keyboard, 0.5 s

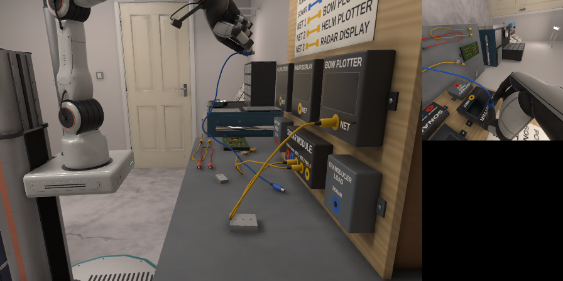R 129 -68 870, 79 60 -13, 4 15 99, 1, tips 26 50 154, 26 81 157, 9 64 89, -14 62 79, -32 60 72. Base. Camera 1175, 0 23 97, 100 1 0

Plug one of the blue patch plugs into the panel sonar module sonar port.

> d24 r52 w98 i5 e2 l1 x1 thumb 1 2 -1
